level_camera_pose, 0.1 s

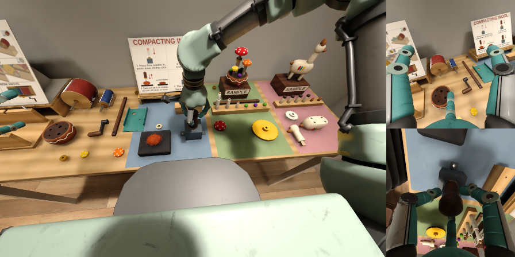R 2 386 326, 0 100 0, 22 0 97, 43, tips 0 -29 146, 28 11 146, -24 17 146. L -507 232 244, 16 20 97, 93 -35 -8, 142, tips 0 82 147, 71 -41 147, -71 -41 147. Base. Head -5 55. Camera 503, 0 82 57, 100 0 0
R500597331500600500522500597043t500500500i500500500m500500500 L373558311516520597593465492142t500500500i500500500m500500500 B500500500 E500500

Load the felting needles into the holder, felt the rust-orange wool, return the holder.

R500596331500600500522500597045t500499501i499503501m498498501
